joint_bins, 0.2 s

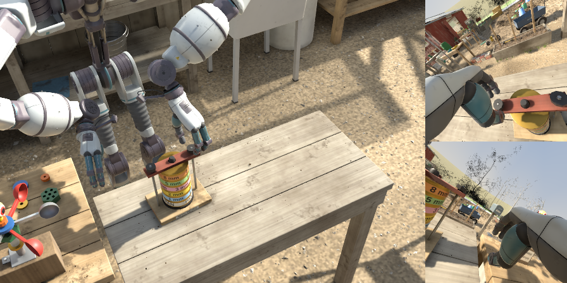R joints 99 46 -147 136 -13 -110 138, 500 -271 932, 56 -23 -80, 74 -30 61, 50, tips 21 23 153, 33 93 155, 9 93 154. L joints 116 27 -120 117 54 -76 118, 629 20 1033, 0 -2 -100, -95 -31 1, 47, tips 22 -24 153, 34 -91 155, 9 -91 154. Torso joints 547. Base. Camera 1568 -449 2088, -61 36 -71, 55 83 -5

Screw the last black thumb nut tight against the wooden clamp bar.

128 128 128 128 128 128 128 107 128 128 128 128 128 128 128 128 128 120 111 138 108 164 87 189 101 128 128 128 128 128 128 128 128 128 128 128 128 128
